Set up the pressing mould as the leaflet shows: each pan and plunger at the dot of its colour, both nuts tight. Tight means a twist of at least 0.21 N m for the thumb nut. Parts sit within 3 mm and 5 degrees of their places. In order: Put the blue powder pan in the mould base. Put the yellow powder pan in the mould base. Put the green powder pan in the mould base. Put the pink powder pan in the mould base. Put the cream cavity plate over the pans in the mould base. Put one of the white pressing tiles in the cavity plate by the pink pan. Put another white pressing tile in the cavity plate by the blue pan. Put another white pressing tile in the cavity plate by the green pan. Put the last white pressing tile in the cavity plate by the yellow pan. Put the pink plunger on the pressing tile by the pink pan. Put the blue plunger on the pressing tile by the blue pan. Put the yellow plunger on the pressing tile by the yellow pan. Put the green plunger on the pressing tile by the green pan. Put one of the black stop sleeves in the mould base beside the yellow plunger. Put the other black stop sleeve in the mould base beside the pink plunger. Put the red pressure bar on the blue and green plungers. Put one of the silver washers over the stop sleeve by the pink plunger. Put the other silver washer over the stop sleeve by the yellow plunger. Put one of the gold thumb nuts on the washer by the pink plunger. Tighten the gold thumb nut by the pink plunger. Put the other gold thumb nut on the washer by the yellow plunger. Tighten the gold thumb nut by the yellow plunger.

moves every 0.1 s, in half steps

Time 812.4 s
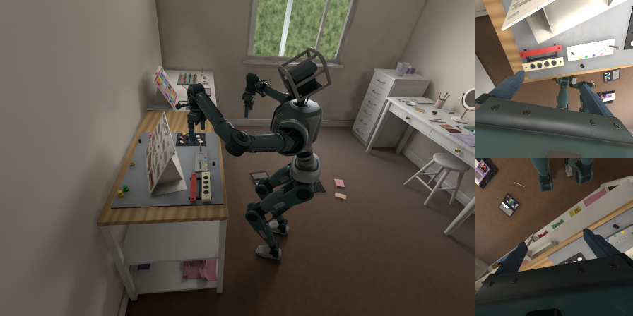C535 R532658602500600500471500404110e555636665 L464646506500600500529500596110e510623456

hold
B500499502
B500498507
B500496514
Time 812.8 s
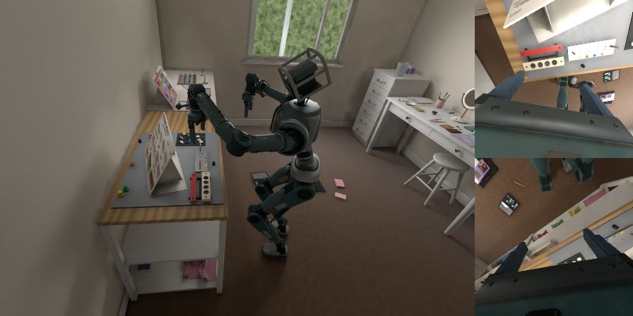C535 R531658601500600500473500404110e554636665 L464646504500600500528500596110e511623456

B501494522
B501491529
B501489535
B502487542
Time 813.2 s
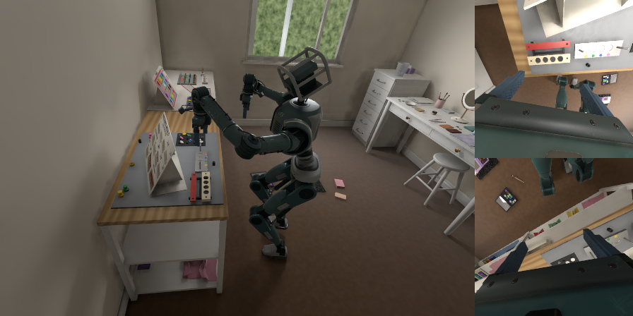C535 R527658598500600500482500402110e545636664 L470646496500600500518500598110e520623452

B502486548
B502484553
B502483559
B503481564
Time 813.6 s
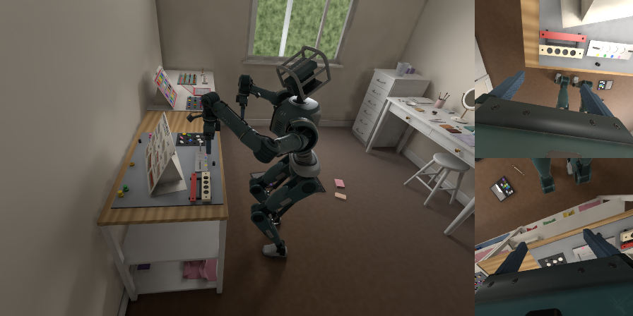C535 R521658592500600500499500400110e527636661 L482646481500600500501500600110e538623447

B503480567
B503479572
B504478575
B504477578
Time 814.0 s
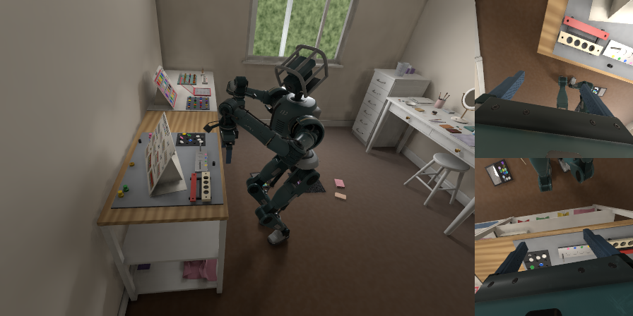C535 R514658582500600500522500402110e506636651 L501646465500600501478499598110e563623445

B504476580
B504476580
B504476581
B504476582
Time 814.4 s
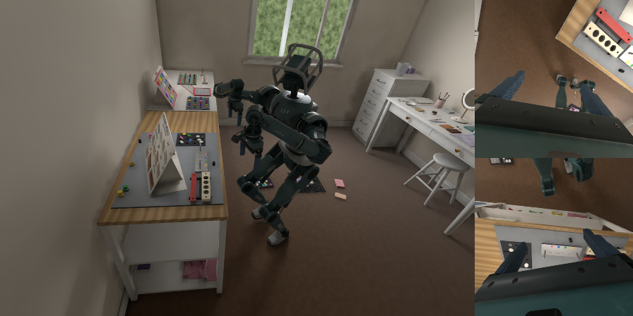C535 R509658570500600500545500411110e484636635 L526646454500600501455499589110e591623449

B504476582
B504476581
B503477579
B503478576
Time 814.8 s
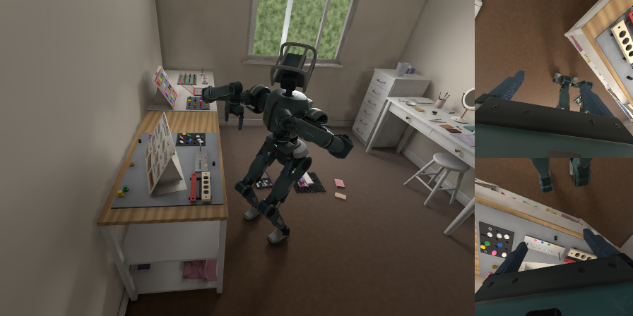C535 R508658557500600500566500425110e467636613 L553646449500600501434499575110e617623460

B503479572
B503479569
B503480565
B503482560
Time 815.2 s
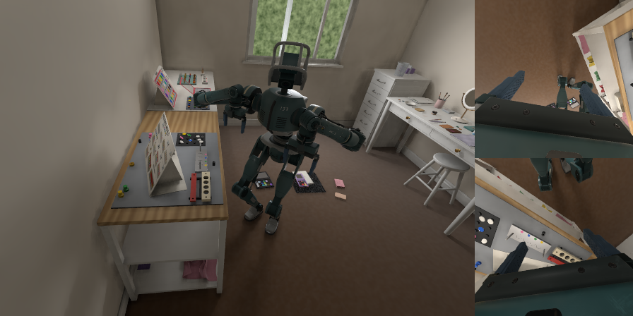C535 R509658548500600500579500439110e458636592 L573646450500600500421499562110e637623475

B502484555
B502485550
B502487544
B501489537
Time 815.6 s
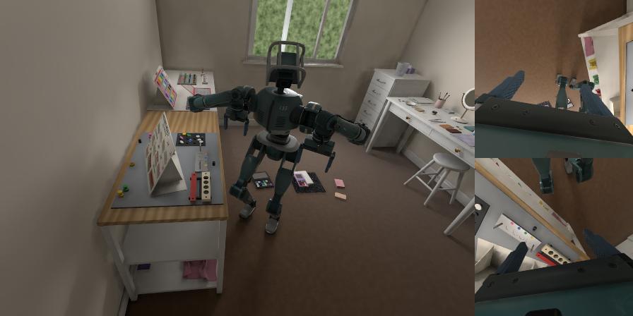C535 R511658539500600500588500453110e453636576 L592646454500600500412500547110e649623488

B501491531
B501493524
B501495517
B500497510
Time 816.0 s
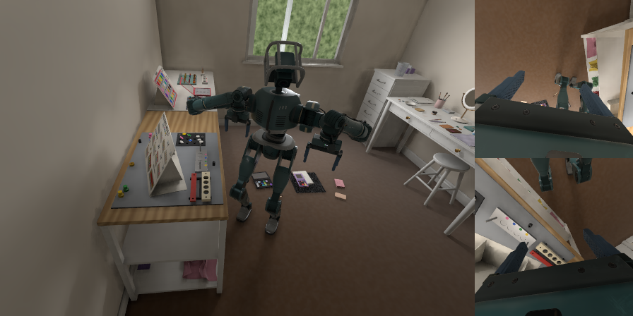C535 R512658536500600500591500459110e452636567 L599646456500600500409499541110e654623495

hold
hold
hold
hold
hold
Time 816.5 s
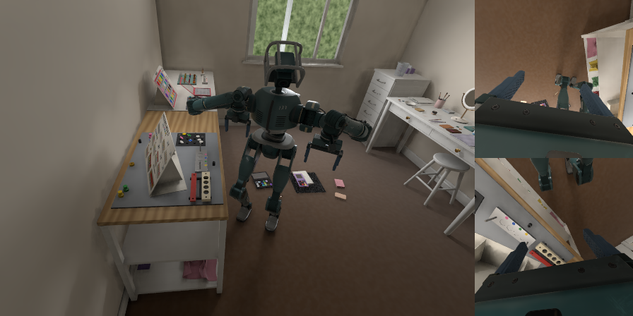C535 R513658536500600500591500459110e452636567 L599646456500600500409500541110e654623496

R485508515500510500500e484492526
R469518531500520500500e465486558
R450528549500530500500e453478593
R437534560500540500500e451478619
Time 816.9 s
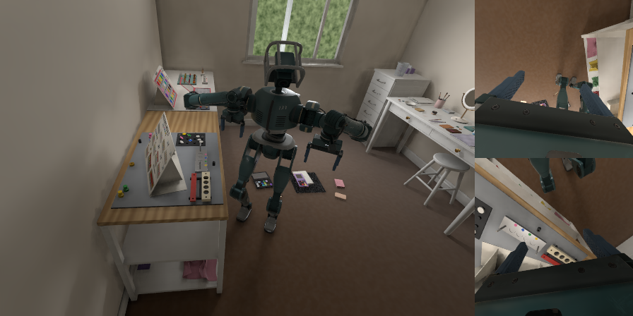C535 R504663544500600500582500443110e446633579 L599646456500600501409500541110e654623496

R432536567500544500500e458500627
R432538569500544500500e470516627
R432540569500544500500
R432538569500544500500
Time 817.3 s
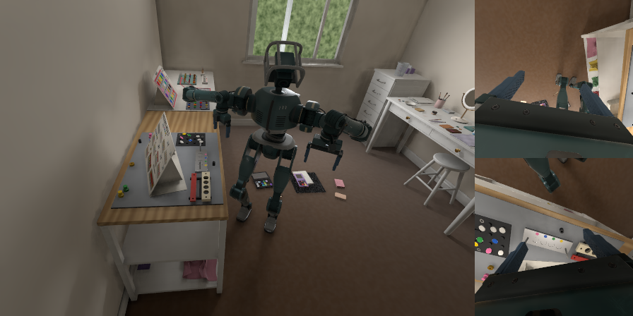C535 R491671557500600499562499421110e439636608 L599646456500600501409499541110e654623496

R430536569502542500500
R430538569502544500500
R432540569500544500500
R430538569500544502500
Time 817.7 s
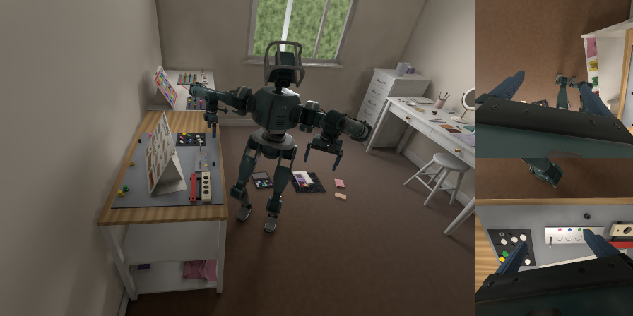C535 R474680575501600499528499404110e445639640 L599646456500600501409499541110e654623496

R430538569500544502500
R432538569500544500500
R432538569502544500500
R430538569502544502500
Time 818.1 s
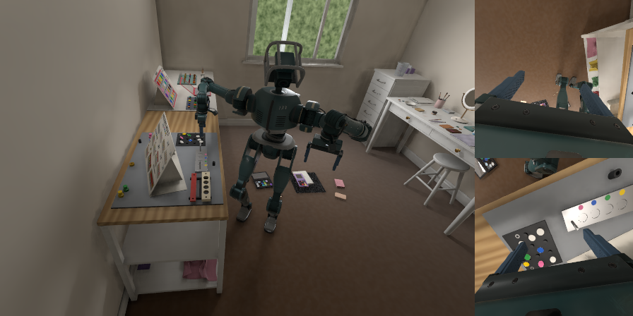C535 R461688588501600500498500400110e460637663 L599646456500600501409499541110e654623496

R430538569500544502500e562494560
R430538569500544502500
R432538567500542502500
R438536562500540500500
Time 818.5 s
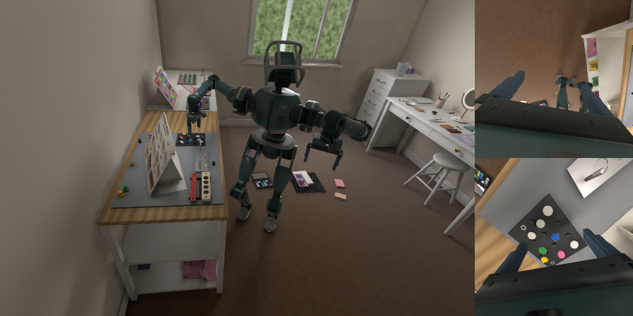C535 R443698605500600499462500408110e472635674 L599646456500600500409500541110e654623496

R452526549500530500500e521498514
R469516531500520502500e513502509
R485508515500510502500e506502503
Re502502502
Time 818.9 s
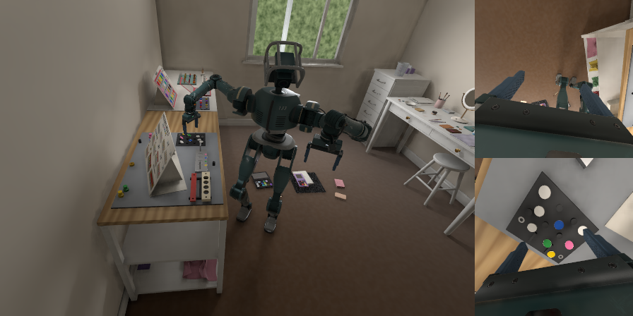C535 R438701611500600499450499414110e475635676 L599646456500600501409500541110e654623496

hold
R500500498
hold
hold
hold
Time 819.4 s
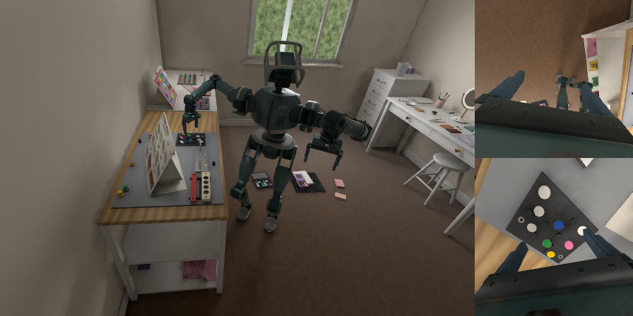C535 R438701611500600499450499413110e475635676 L599646456500600500409500541110e654623496

R500512496498508496460
R499526490495514494460
R498540484495520492460
R498546482493524491460
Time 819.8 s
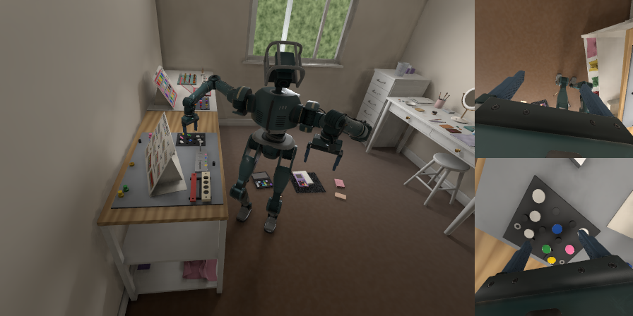C535 R437706609503600497442499419088e473636674 L599646456500600500409500541110e654623496

R499538486493520491460
R499524490495514494460
R499510494498508498461
hold
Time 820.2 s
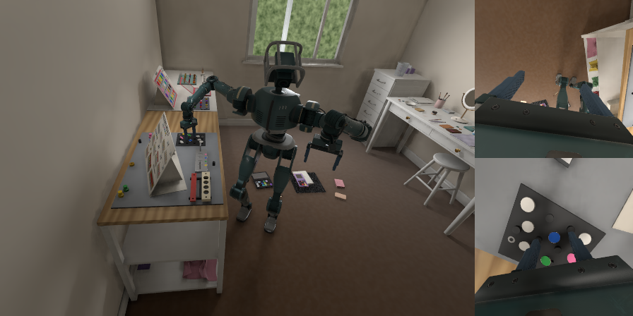C535 R437712606508599493433500426052e470637673 L599646456500600501409500541110e654623496

R500500500
hold
hold
hold
hold
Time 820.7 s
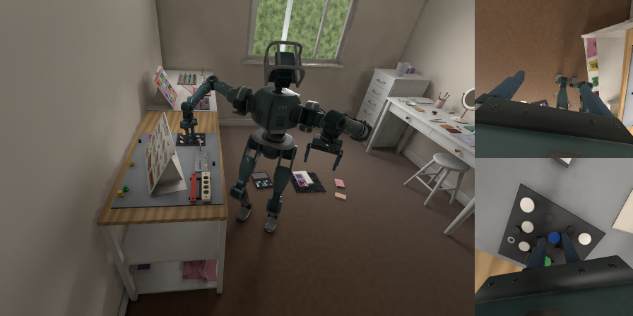C535 R437712606508599492432500426031e470637673 L599646456500600501409500541110e654623496

R502514500500498498500e496508496
R504526500e496508498
R502528498
R502522498
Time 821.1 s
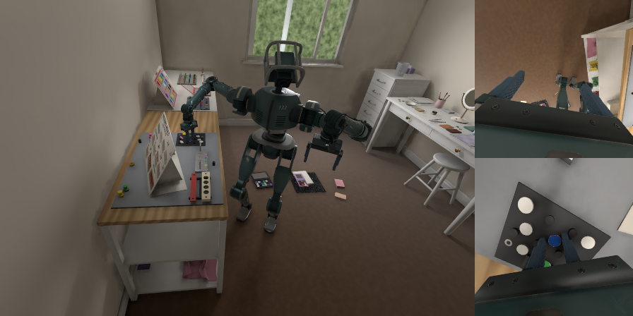C535 R438717606509599492433500426031e469638672 L599646456500600500409500541110e654623496

R502512500
hold
hold
R500500500500500500492
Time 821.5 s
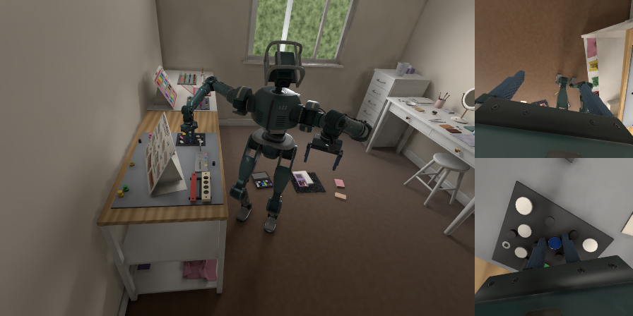C535 R438718606509599492433500426031e469638672 L599646456500600500409500541110e654623496

hold
hold
hold
R500500500500500500497
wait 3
R500484500
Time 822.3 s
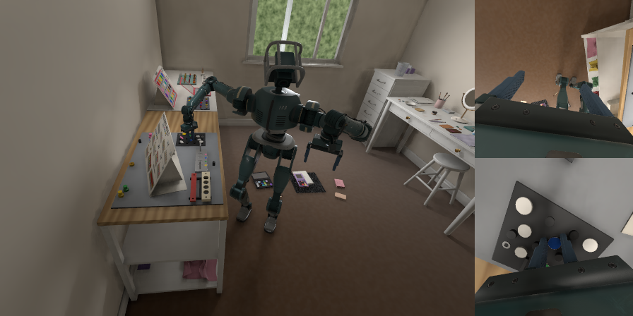C535 R438718606509599492433500426025e469638672 L599646456500600501409500541110e654623496

R500464498
R505438489500504500500
R508422479502508500500e502502502
R516422460504516500500e487506489
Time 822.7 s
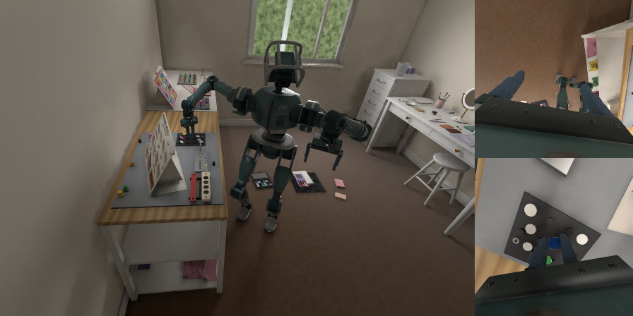C535 R439706604508599493431500428025e470637673 L599646456500600500409500541110e654623496

R524432439506524501500
R533456425508530501500
R538474412508534501500
R539490408508536503500
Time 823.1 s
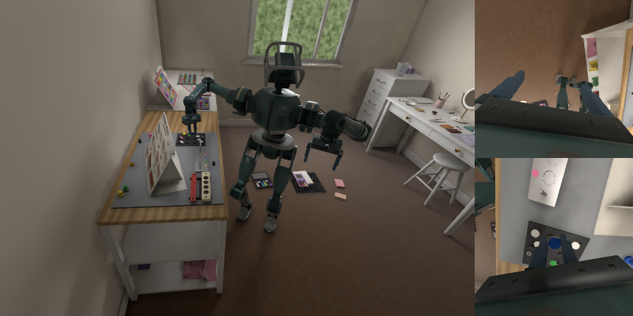C535 R444695591506600496419502442025e459638663 L599646456500600500409500541110e654624496

R539500408506536503500
R540504410506538503500
R538510410506538503500
R536526414505534506500
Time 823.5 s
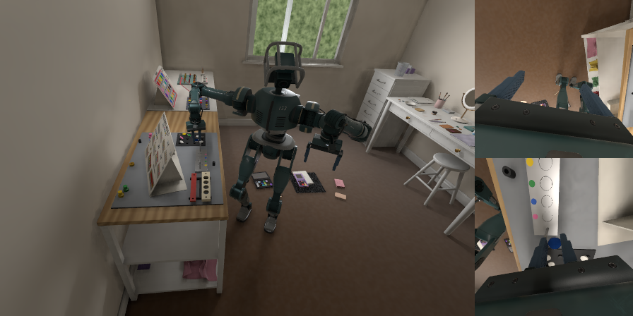C535 R454696568503600501405503470025e445641642 L599646456500600500409500541110e654624496

R533544423505532506500e465514403
R526564441502524504500e478512422
R516574460500516502500
R506564483500508500500
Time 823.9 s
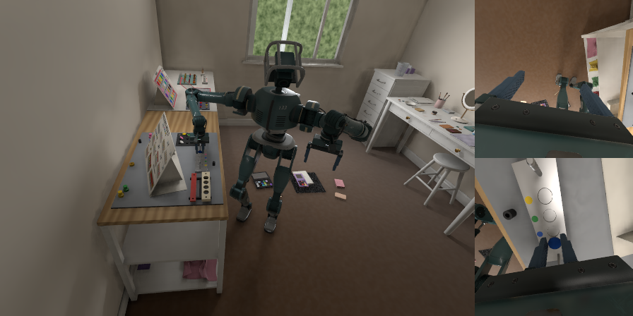C535 R460709554500600504401501488025e440644624 L599646456500600500409500541110e654623496

R502544496
R500522500
hold
hold
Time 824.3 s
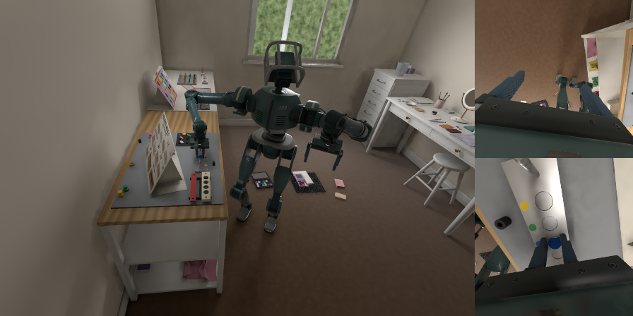C535 R460715554500600504401501489025e440646623 L599646456500600501409500541110e654623496

hold
R500500500
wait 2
R500502500498502500500
R500502500496502500500
R500502502
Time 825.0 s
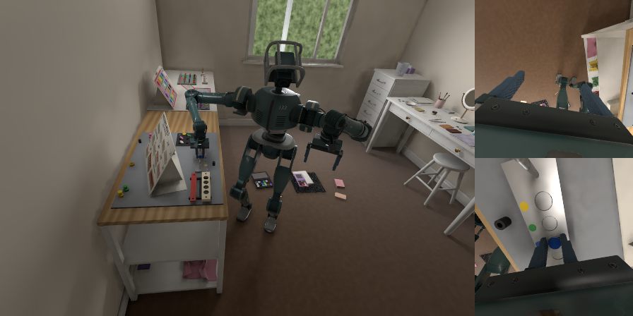C535 R460715554500600502400501490025e440646624 L599646456500600500409500541110e654623496

R500504502498500500500
R500506500
R500506500
hold
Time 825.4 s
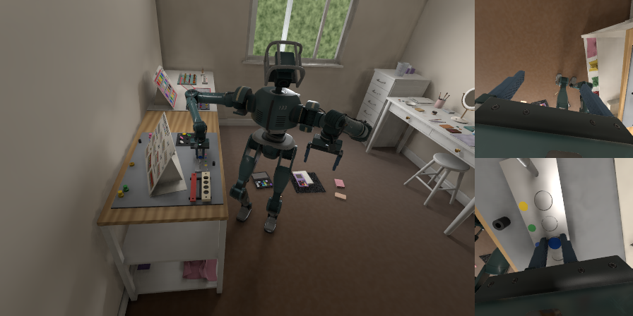C535 R460716554500600502400500490025e440646624 L599646456500600500409500541110e654623496

R500502498
hold
R502500498
hold
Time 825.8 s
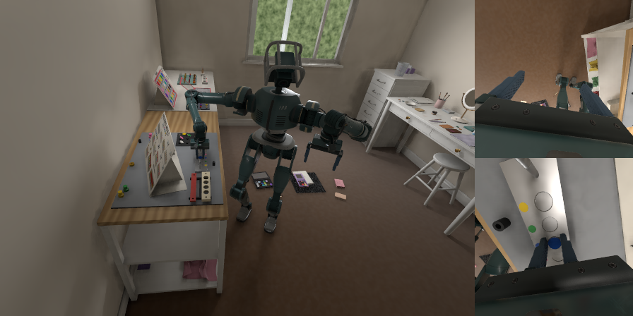C535 R460716553500600502400500490025e440646624 L599646456500600500409500541110e654623496

R500500500500500500506
hold
R500500500
hold
R500496500
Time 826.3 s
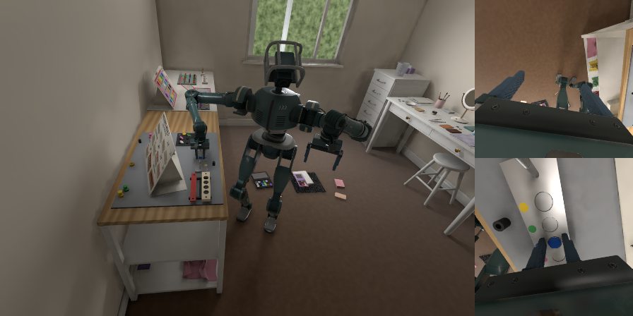C535 R460716553500600502400500490031e440646624 L599646456500600500409500541110e654623496

R500484500
R496468502
R480456518500498500500
R461454536500496500503
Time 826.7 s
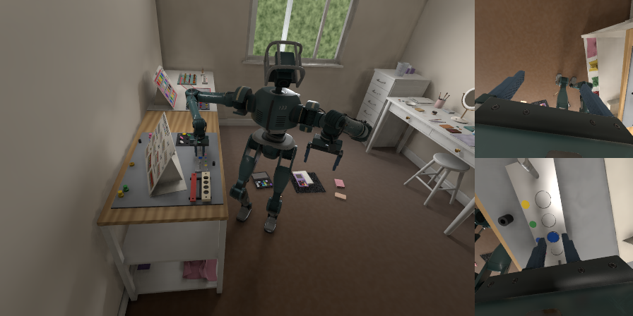C535 R458710555500600501401500490031e441644627 L599646456500600501409500541110e654623496

R445470554500494498500
R434488565500494500500
R428498569500494500500
R430500571500494500500
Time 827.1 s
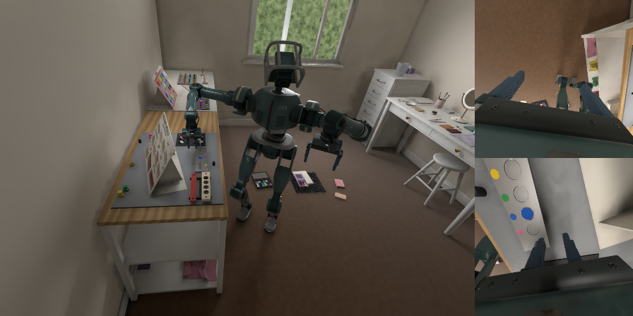C535 R444706568501600501401501485034e446640643 L599646456500600501409499541110e654623496

R437500574500492500500e532488565
R443500580500492500500e536492563
R450500585500494500500
R458500588500494500500
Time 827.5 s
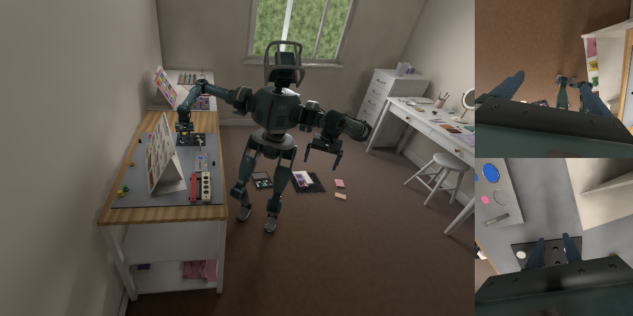C535 R432706586501600500402501480034e454637656 L599646456500600500409500541110e654623496

R467500594500492500500
R477500595500492502500
R483500596500494500500e555490553
R487502596500494500500e557494549
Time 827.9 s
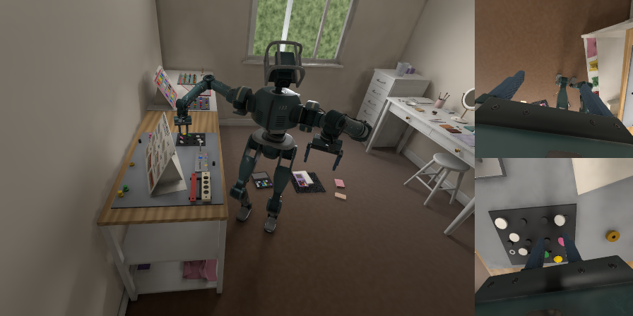C535 R426706607500600500403500474034e466634669 L599646456500600501409499541110e654623496

R489506593500494500500e552492539
R492510585500494500500e550492535
R494516561500496500500
R497522532
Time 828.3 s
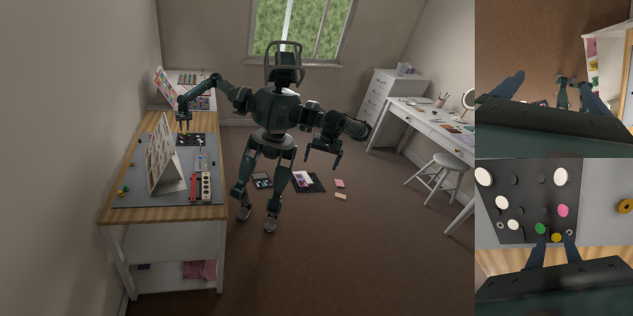C535 R424708625500600499404500470034e476633676 L599646456500600500409499541110e654623496

R497516512500498500500
R498504504
hold
hold
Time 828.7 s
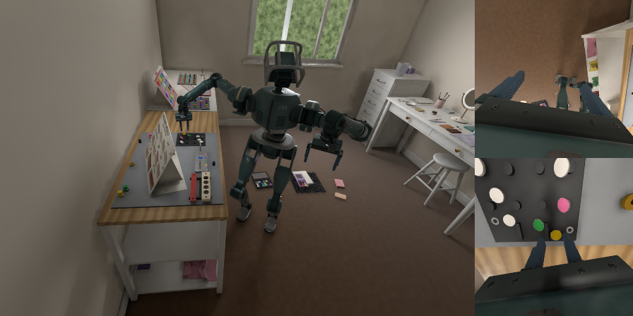C535 R424710627500600499405500470034e476633676 L599646456500600500409500541110e654623496

hold
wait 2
R500502500500488500500
R500502500500476500500
R498502502500462500500
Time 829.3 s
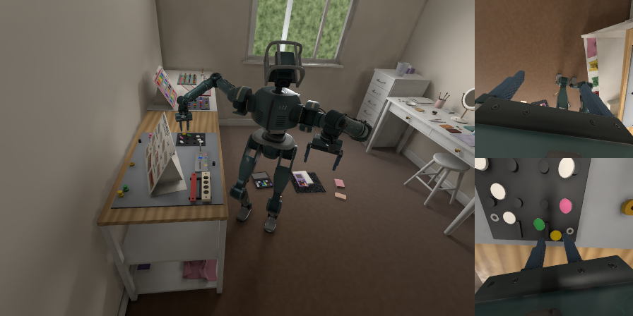C535 R424710627500600499407500463034e476633676 L599646456500600501409500541110e654623496

R496504502500450500500e498502498
R498504502500444500500
R498504502500442500500e500504500
R498504502500442500500
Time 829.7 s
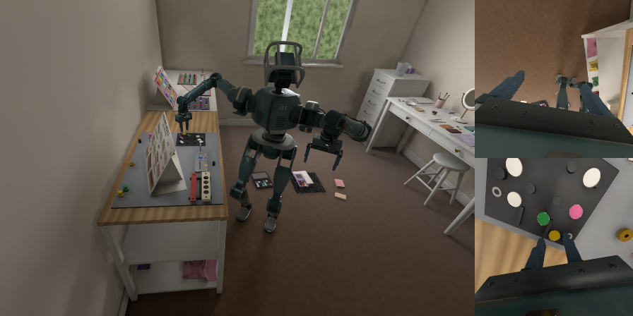C535 R423711627500600499428500431034e476633676 L599646456500600501409500541110e654623496

R496506502500444500500
R496504502502446500500e498504500
R498504502502448500500
R498504502500460500500
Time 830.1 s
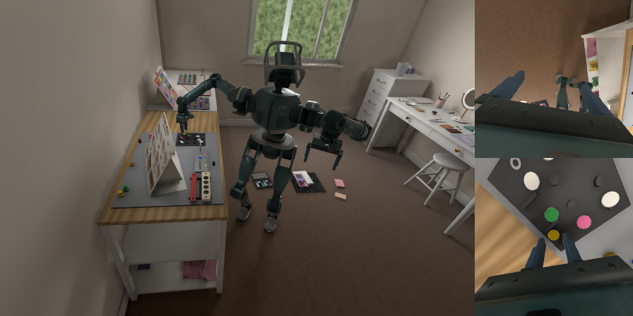C535 R422712628500600500468500405034e475633676 L599646456500600500409500541110e654623496

R498502502500476500500
R500500500500488500500
hold
hold
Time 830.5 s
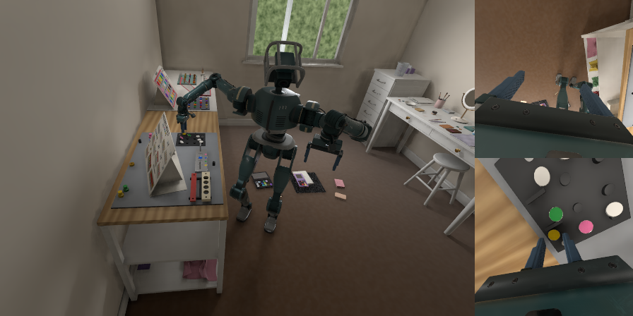C535 R422712628500600500479500402034e475633676 L599646456500600501409500541110e654623496

hold
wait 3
R500512500
R500526500498502498500
R500528500
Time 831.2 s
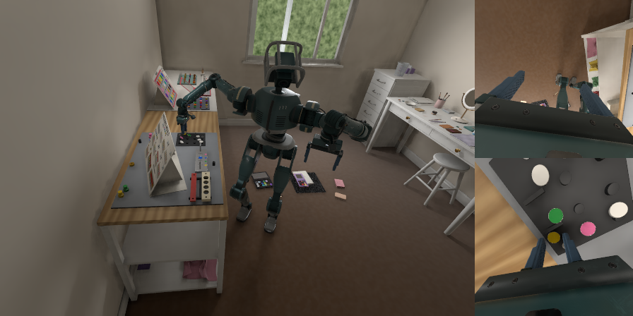C535 R422716628501600499478499402034e474634675 L599646456500600501409500541110e654623496

R500522500500500500500
R500512500
R500504500
hold
R500500500500500500489
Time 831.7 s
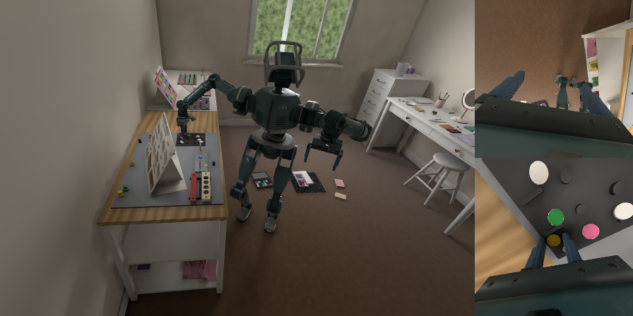C535 R422718628501600499478500402034e473634675 L599646456500600500409500541110e654623496

hold
hold
R500500500500500500496
hold
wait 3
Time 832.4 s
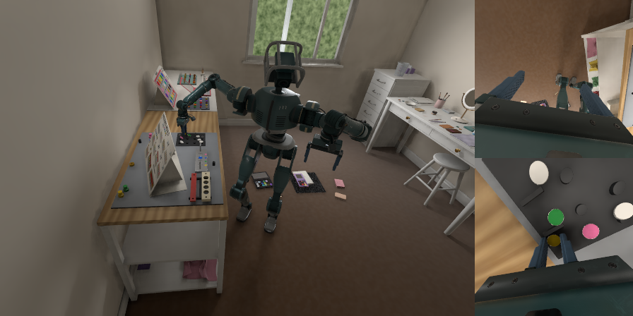C535 R422718628501600499478500402025e473634675 L599646456500600500409500541110e654623496

R500484498e507506505
R503468492500504500500
R515460468498514500500
R526460441498522500500
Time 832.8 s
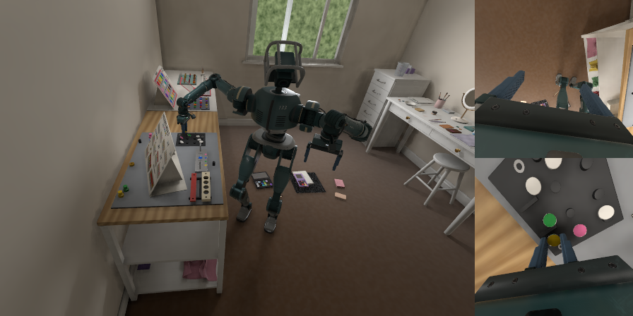C535 R425711623500600498471499404025e475634676 L599646456500600500409500541110e654623496

R535470420498530498500
R538486412496534498500
R539494408496536498500e463512473
R541498406496538498500e457514466
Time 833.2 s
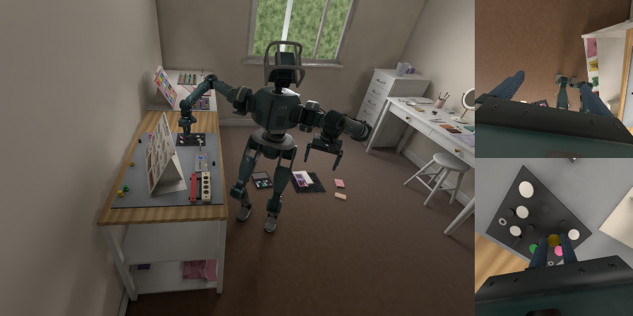C535 R433708603501600496448497415025e468634671 L599646456500600500409500541110e654623496

R541500406496538498500e452514456
R539500406496538496500e449514451
R539500408496536496500e451516448
R541500408496536498500
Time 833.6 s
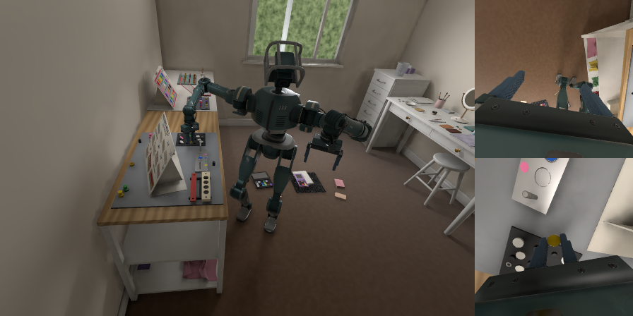C535 R442708582501600493426497433025e457637660 L599646456500600500409500541110e654623496

R541500406496538498500
R541500406496538496500
R539500408496536496500
R539500406494536497500
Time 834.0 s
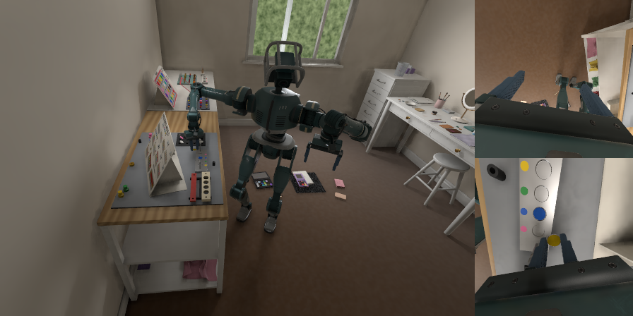C535 R450708564501600491412497453025e446641644 L599646456500600500409500541110e654623496

R541502408496538496500
R540504410495536494500
R538510410495534494500
R534518418496532496500e486508415
